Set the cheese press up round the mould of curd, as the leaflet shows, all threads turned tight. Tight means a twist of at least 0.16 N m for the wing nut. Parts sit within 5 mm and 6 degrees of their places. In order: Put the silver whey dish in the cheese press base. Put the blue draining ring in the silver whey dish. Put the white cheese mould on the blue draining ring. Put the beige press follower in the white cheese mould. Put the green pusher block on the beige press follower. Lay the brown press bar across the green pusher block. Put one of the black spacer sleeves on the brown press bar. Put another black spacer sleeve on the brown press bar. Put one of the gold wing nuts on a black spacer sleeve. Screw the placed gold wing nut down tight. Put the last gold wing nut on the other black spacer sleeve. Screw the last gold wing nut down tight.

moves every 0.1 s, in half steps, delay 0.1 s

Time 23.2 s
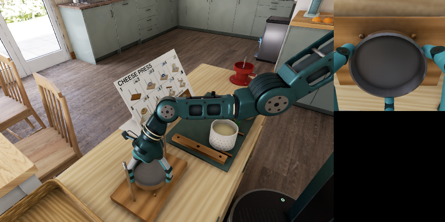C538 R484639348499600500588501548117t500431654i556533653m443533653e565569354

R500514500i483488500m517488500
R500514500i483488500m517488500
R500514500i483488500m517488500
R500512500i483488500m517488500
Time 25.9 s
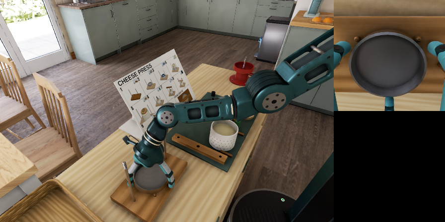C538 R484643348499600499587501548134t500425652i565538653m434538652e564568354

R500404500t500507500i489494500m511494500
R500398500500500498500t500504500i489494500m511494500
R500402502t500504500i490494500m511494500
R502418512t500506500i489494500m511494500
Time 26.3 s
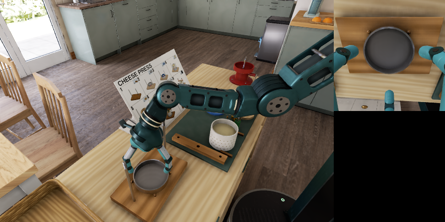C538 R484624348499600499587502548105t500437653i552530652m448530652e566570354

R509440525t500508500i489494500m511494500
R520464549500502498500t500509500i490494500m510494500
R531482573t500509500i490494500m510494500
R542500590500504500500t500509500i490494500m510494500
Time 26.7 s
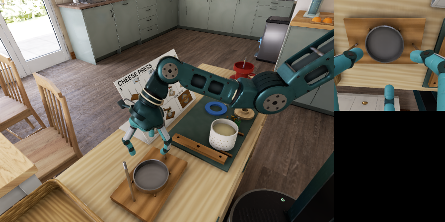C538 R486610353499600499588501548080t500445652i539523652m461522652e566570357

R547510595500506500500t500511500i495497500m505497500
R553518593t500512500i496497500m504498500
R557520593502504498500t500512500i497498500m503498500
R563522590t500501500i496498500
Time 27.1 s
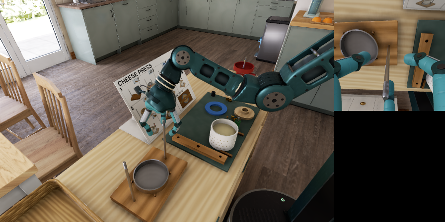C538 R496612372499600498589502545058t500459653i531518652m469518652e573574365

R568522584t500504499i490494498m510494498
R571524582t500504500i499500500m501500500
R573524581t500507499i496498499m504498499
R573522579t500502500i504502501m496502501
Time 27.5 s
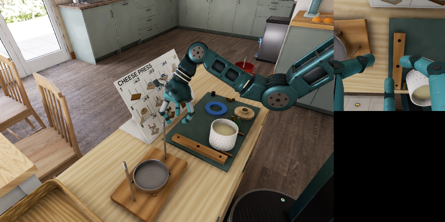C538 R510616391500600499590501544044t500465652i524514652m476514651e582579372

R575524579500498500500
R575524579
R573524579502498498500
R572524577502498498500
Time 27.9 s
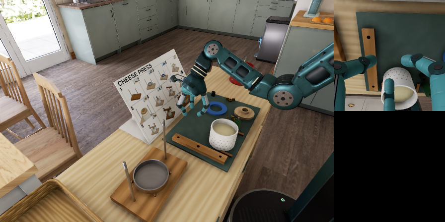C538 R523621405499600499589501545046t500468652i527515652m473516652e592582377

R574524577
R574526577500498500500
R574526577500498498500
R573524579
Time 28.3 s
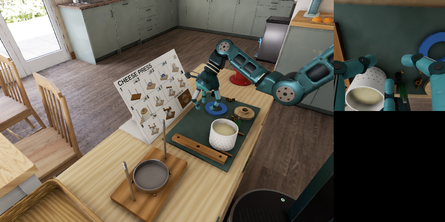C538 R541627424500600499589501546048t500467652i527516653m472516652e598583383

R573524579
R575528579502498500500
R572528575
R567528568
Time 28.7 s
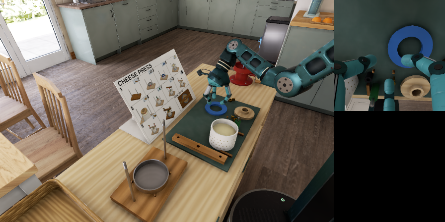C538 R557632440500600499588501547048t500467652i528516653m472516652e603580391

R557526560
R542522545
R528518529
R515512515
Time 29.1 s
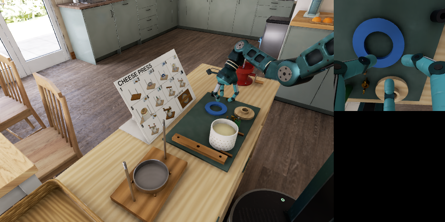C538 R569638453500600499588501547048t500467652i528516653m472516652e607576400

R508506509
hold
hold
R500500500
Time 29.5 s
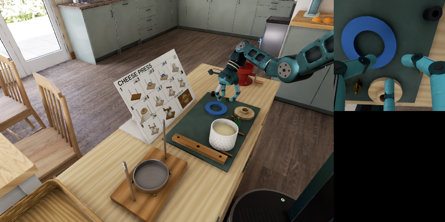C538 R571639456500600500588500547048t500467652i528516653m472516652e608575402

hold
R500502500500498500500
R500516500
R500532498
R500542498
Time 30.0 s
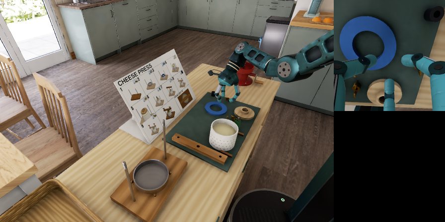C538 R571642456500600500588500548048t500467652i528516653m472516652e607575402

R498540500
R498530500
R500520500
R500514500
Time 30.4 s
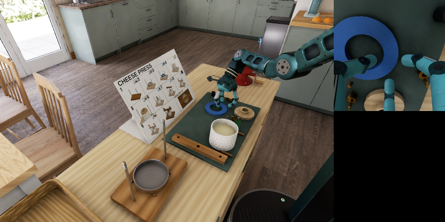C538 R571649455500600499588500548048t500467652i528516653m472516652e607573404

R500508500
R500504500
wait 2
Rt500502500i498499500m502499500
Rt500507500i493496500m507496500
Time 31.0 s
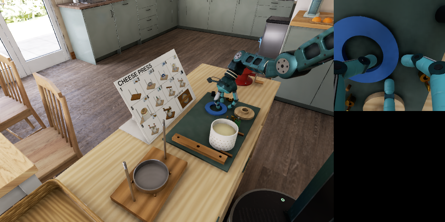C538 R571650456500600500588500548047t500467652i527516652m472516652e606572405

Rt500511500i490494500m510494500
Rt500511500i490494500m510494500
Rt500501500i498499499m502499499
Rt500505497i492495496m507496496
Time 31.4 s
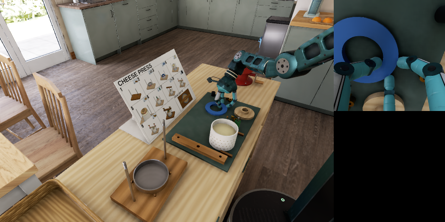C538 R571650456500600500588500548029t500477653i520511653m481511653e606572405

Rt500511494i485491491m514492492
Rt500515493i481489490m517490491
R500498500i485491491m515491492
R500486500t500516494i486491493
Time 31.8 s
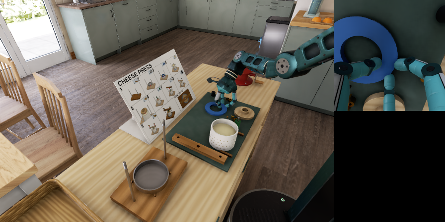C538 R571651455500600500588500548023t500477651i516509650m484509650e606572405

R500472500i487491493m513492493
R500462500t500517492i488492493m512492493
R500460500i489492494m511492494
R500466500i490492494m510492494
